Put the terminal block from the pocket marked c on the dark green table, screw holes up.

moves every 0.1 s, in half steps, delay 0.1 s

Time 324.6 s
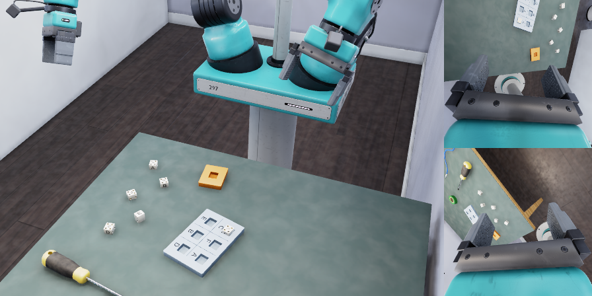C538 R401636509488587451445535576094 L539620451457586471418476552094

hold
L493508497500500498500
L482522491499500496491
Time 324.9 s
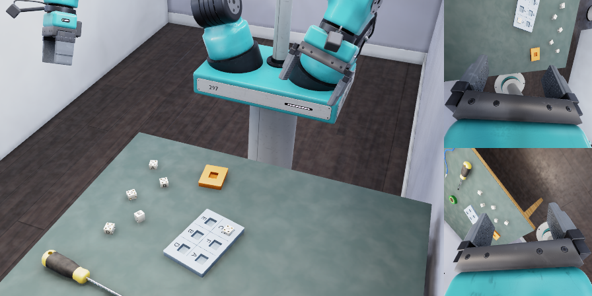C538 R401636509488587451445535576094 L539621451458586471418477552094

L467544484499500492500
L449568479496502489482
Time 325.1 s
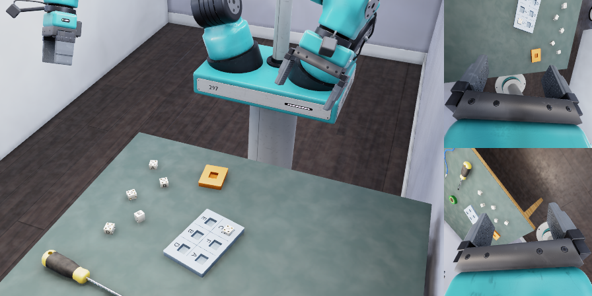C538 R401635509488587451445535576094 L535625449460587471417479552085

L438580475496504489500
L436582473496504489490
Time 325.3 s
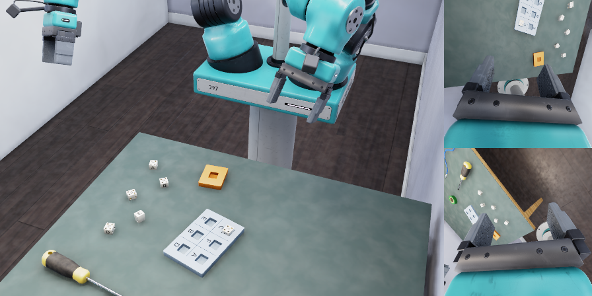C538 R401635509488587452445535576094 L530632447463588470417483553076

L440584472494504489500
L442586472494504491491
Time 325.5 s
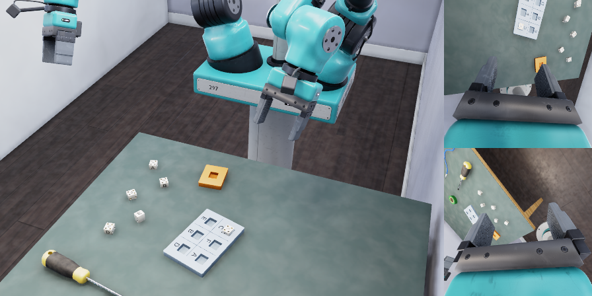C538 R401635509488587452445535576094 L523641444466589469417487554067

L444586470497502492500
L444588470497502492491
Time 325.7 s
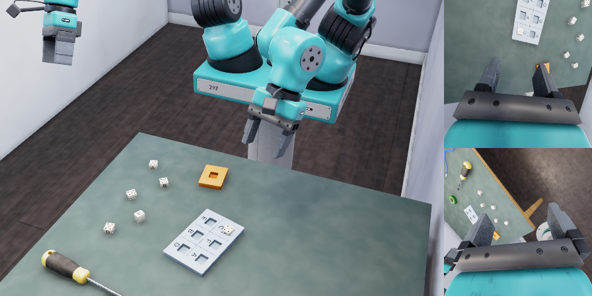C538 R401635509488587451445535576094 L517650441469590468417491556058

L450588469497504492500
L453590466497504492490
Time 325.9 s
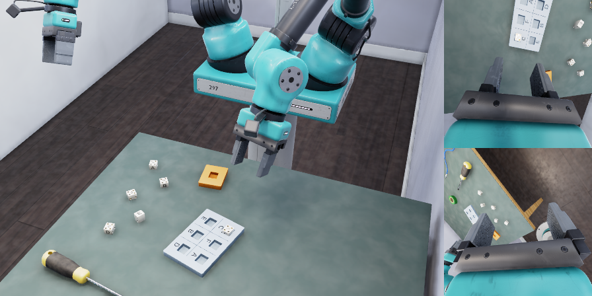C538 R401635509488587452445535576094 L511660438471590468418494557049

L459588467497502494500
L468578471495500497500
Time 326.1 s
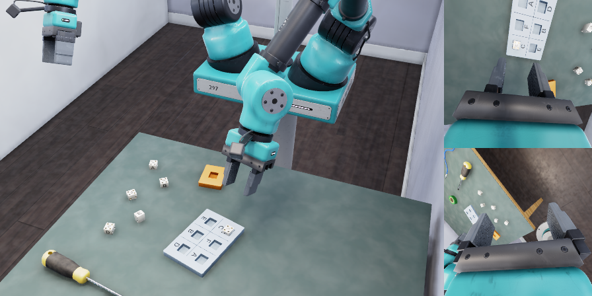C538 R401635509488587452445535576094 L506670434474591467419497558040

L480558477495500497500
L487538484
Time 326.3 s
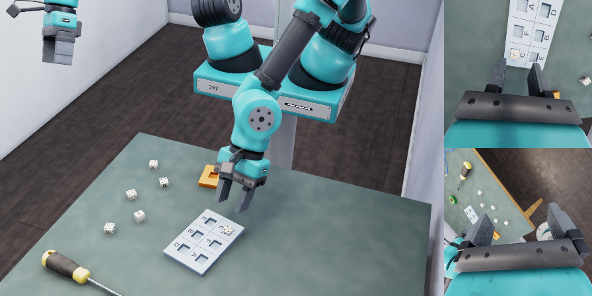C538 R401636508488587452445535576094 L502679430475591466418500558040

L492518491
L497506496500500500500
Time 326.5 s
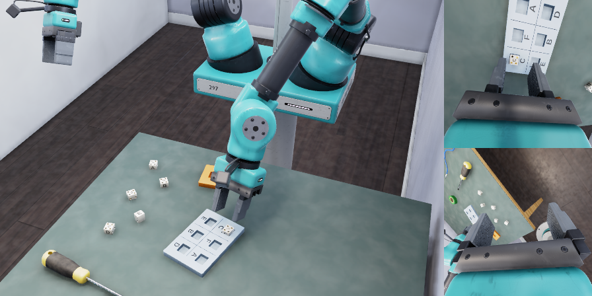C538 R401636509488587451445535576094 L502681430476591466419500558040

hold
hold
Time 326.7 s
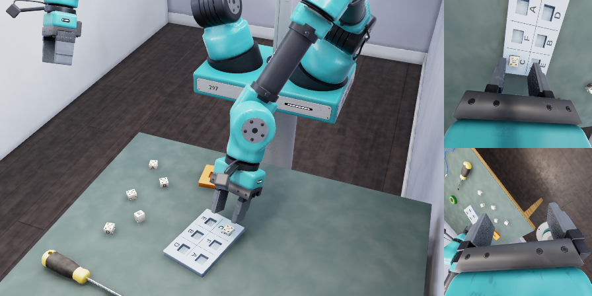C538 R401636509488587451445535576094 L501682429476591466419500558040

L501504494
L499510486498500500500
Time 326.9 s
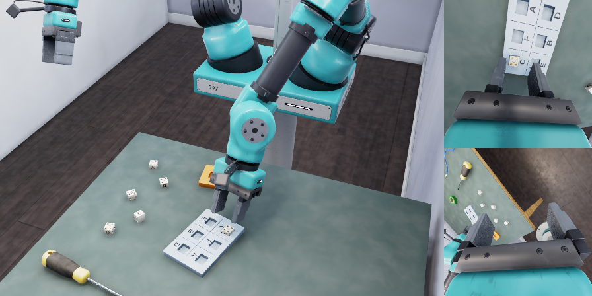C538 R401635509488587451445535576094 L501682429476591466419500558040

L497518482496500503500
L495524483
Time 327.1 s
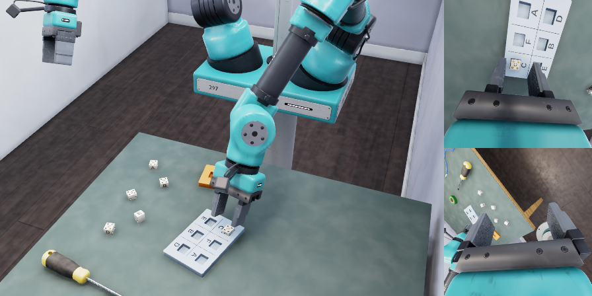C538 R401635509488587451445535576094 L501683427475590465419500558040

L496524487
L494520491
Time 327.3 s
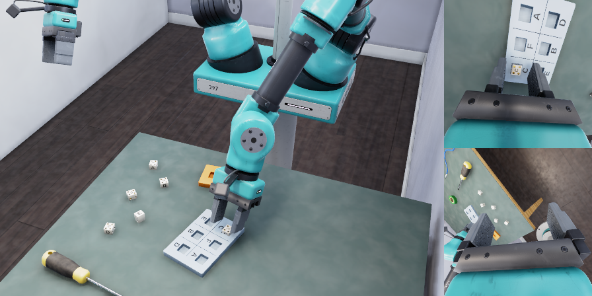C538 R401636509488587451445535576094 L501686426475590464419500558040

L497514492
L497508496
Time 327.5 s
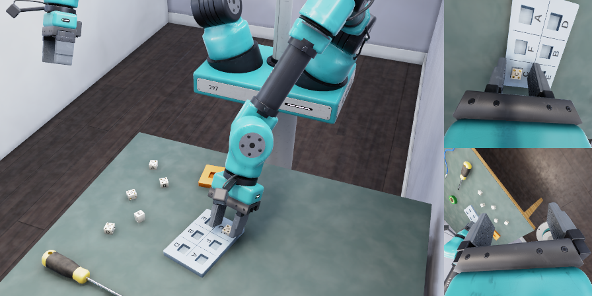C538 R401636509488587451445535576094 L500688425475590464419500558040

hold
L500502500
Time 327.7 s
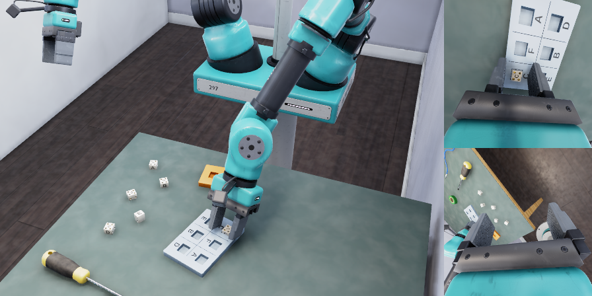C538 R401636509488587451445535576094 L500689424474590464419500558040

hold
L500500500500500500460
hold
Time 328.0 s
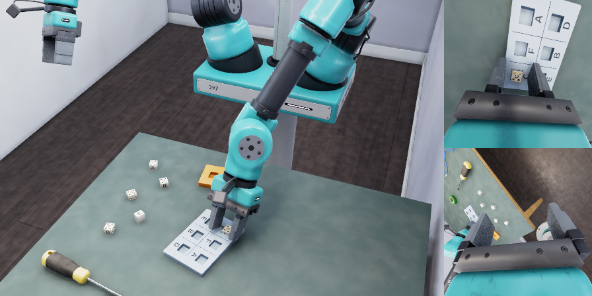C538 R401636509488587451445535576094 L500689424474590464419500558040

hold
hold
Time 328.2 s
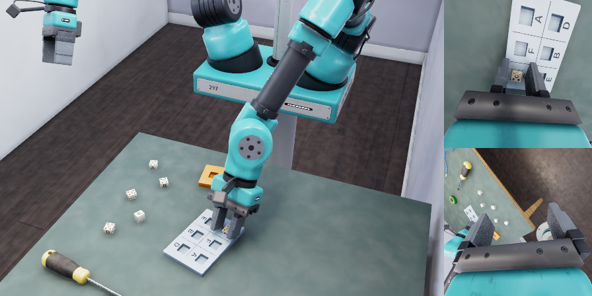C538 R401636509488587451445535576094 L500689424474590464419500558021

hold
hold
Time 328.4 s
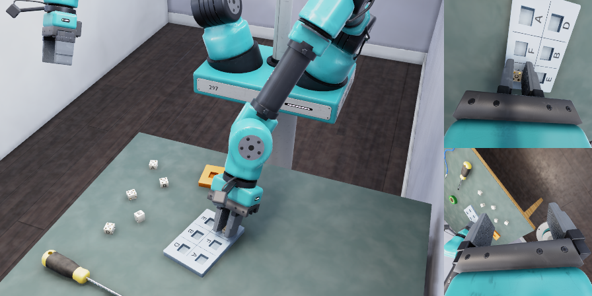C538 R401636509488587451445535576094 L500689424474590464419500558017

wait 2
L500490500
L500478502
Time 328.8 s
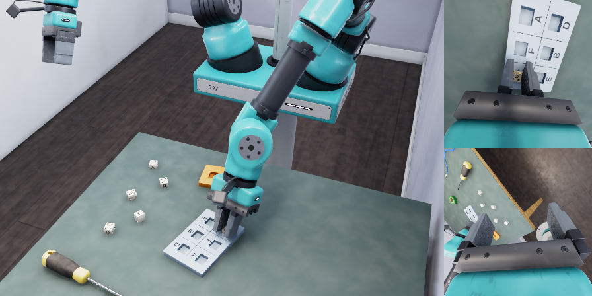C538 R401636509488587451445535576094 L500689424474590464419500558017

L505470505
L511468516
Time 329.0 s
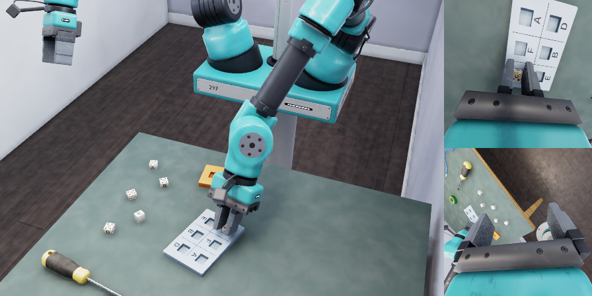C538 R401636509488587451445535576094 L500686425474590464419500558017

L528474540
L541484558
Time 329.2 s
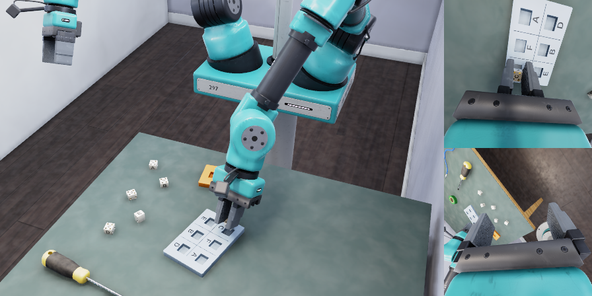C538 R401636509488587451445535576094 L502682427474590464419500558017

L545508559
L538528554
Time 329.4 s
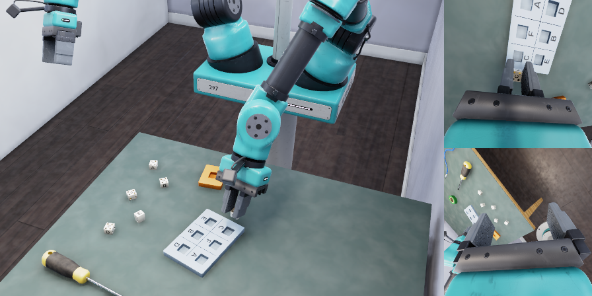C538 R401636508488587451445535576094 L506681432475590464418500558017

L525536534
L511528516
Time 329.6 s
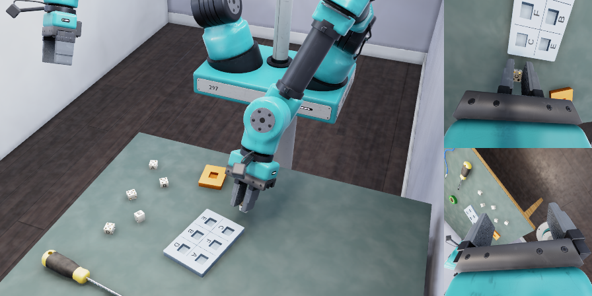C538 R401636508488587451445535576094 L510684438475590464418500558017

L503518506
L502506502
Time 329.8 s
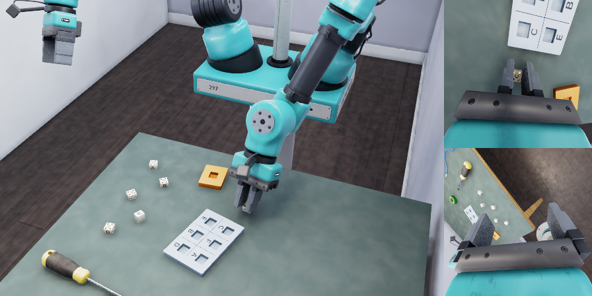C538 R401636509488587451445535576094 L511687440475590464419500558017

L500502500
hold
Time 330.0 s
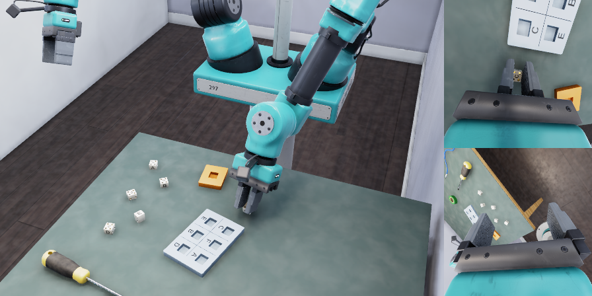C538 R401635509488587451445535576094 L511688440474590464419500558017

hold
hold
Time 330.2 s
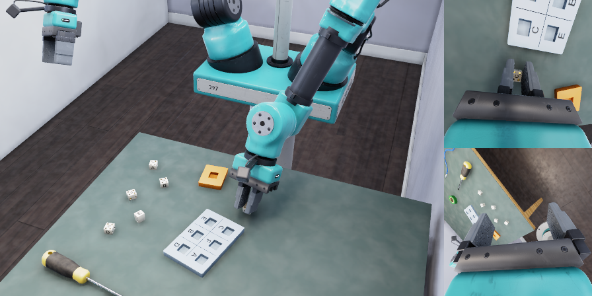C538 R401636508488587451445535576094 L511688440474590464419500558017

L500506500
L500512500
L500512500
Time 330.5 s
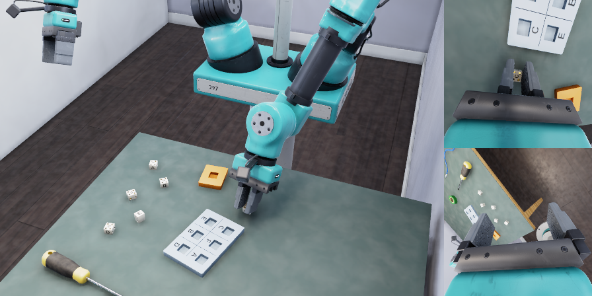C538 R401636509488587451445535576094 L511689440475590464419500558017

L500508500
hold
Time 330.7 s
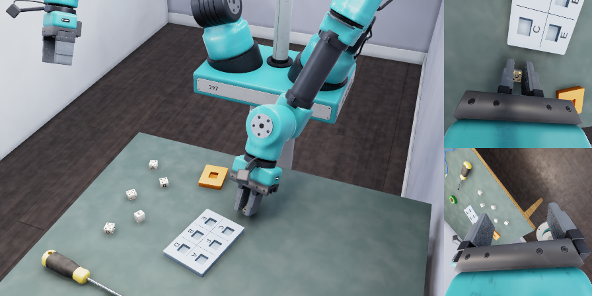C538 R401636509488587451445535576094 L511690440475590464419500558017

hold
L500502500500500500511
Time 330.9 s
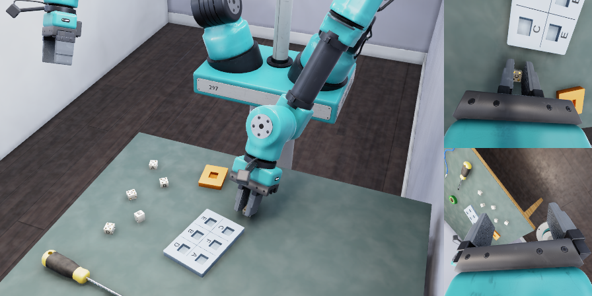C538 R401636509488587451445535576094 L511690440474590464419500558017

hold
hold
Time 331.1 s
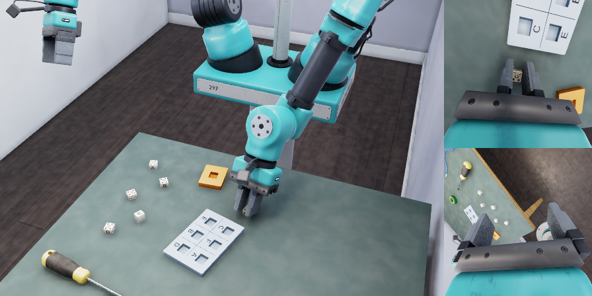C538 R401636509488587451445535576094 L511690440474590464419500558027

hold
L500498500500500500512
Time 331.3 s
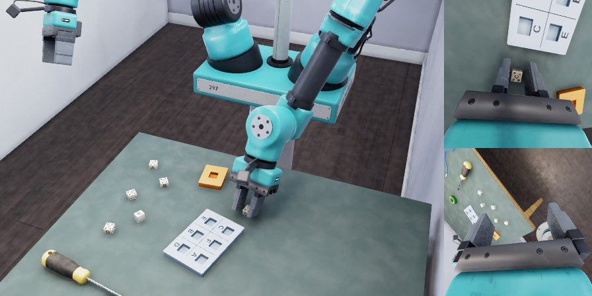C538 R401635509488587451445535576094 L511690440474590464419500558028

L502486502
L503470506
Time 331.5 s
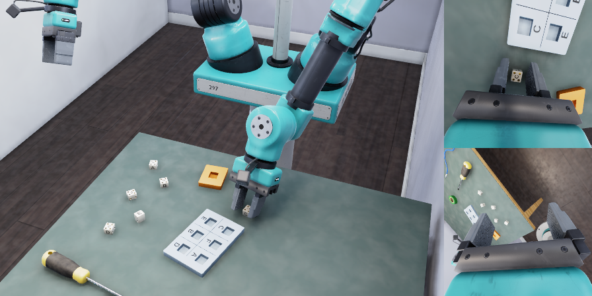C538 R401636509488587451445535576094 L511690440474590464418500558037

L506446511
L511426514
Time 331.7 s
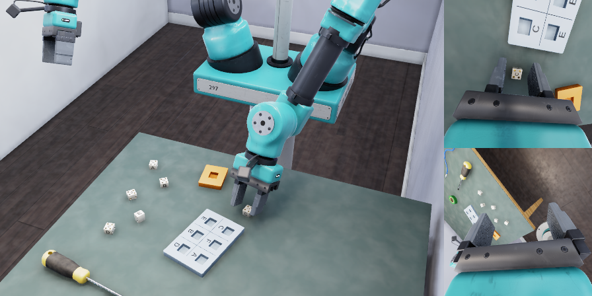C538 R401636509488587451445535576094 L512687441474590464419500558040

L516420519502500498500
L516424521
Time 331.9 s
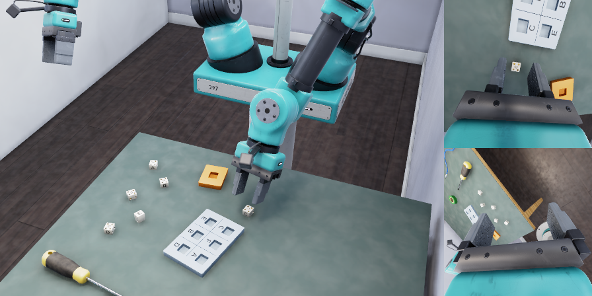C538 R401635509488587451445535576094 L513679442474590464419500558040

L512438520502500498500
L509458515
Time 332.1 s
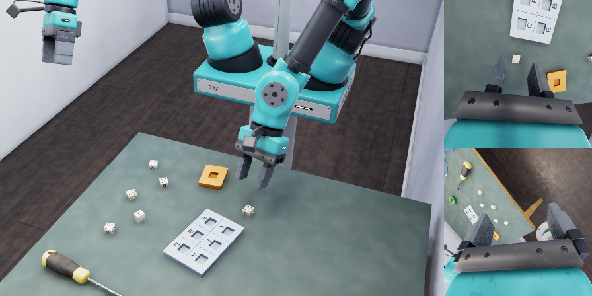C538 R401635509488587451445535576094 L515668445475590465419500558040

L505482507502500500500
L502494502
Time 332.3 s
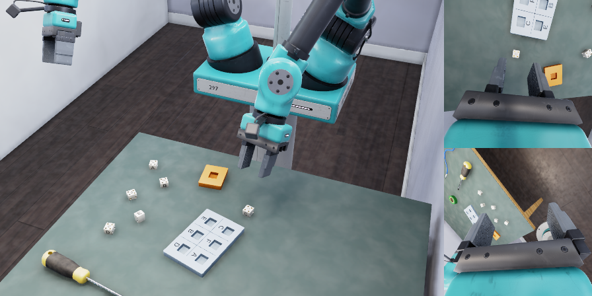C538 R401635509488587451445535576094 L516665447475590465419500558040

hold
hold
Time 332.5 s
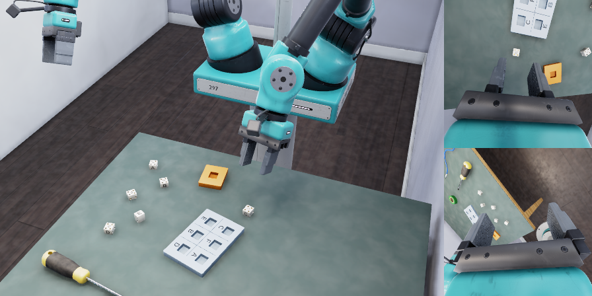C538 R401635509488587451445535576094 L516664447475591466419500558040

hold
hold
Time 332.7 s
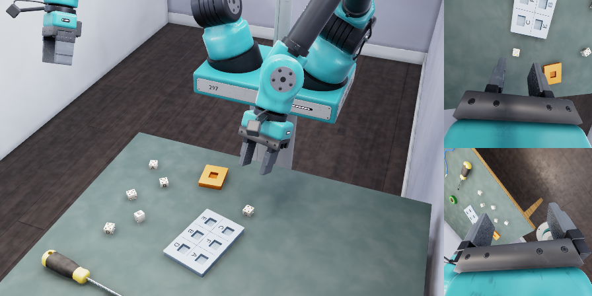C538 R401636509488587451445535576094 L516664447475591466419500558040

hold
hold
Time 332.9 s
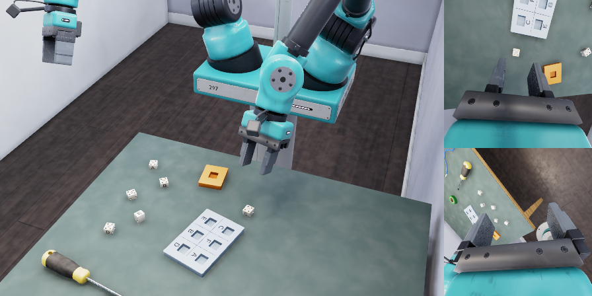C538 R401636509488587451445535576094 L516664447475591466419500558040

hold
hold
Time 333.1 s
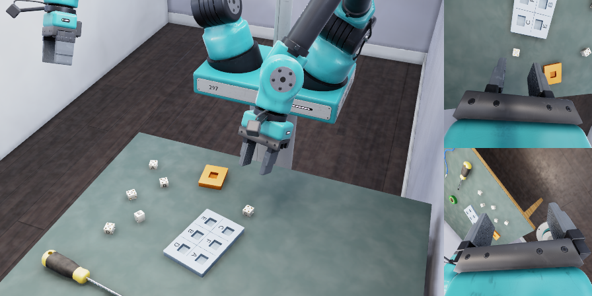C538 R401636509488587451445535576094 L516664447475591466419500558040

hold
hold
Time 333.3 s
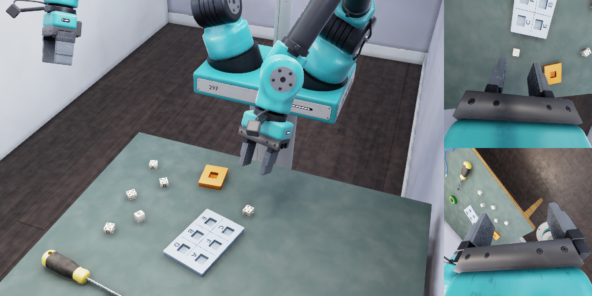C538 R401636509488587451445535576094 L516664447475591466419500558040

done
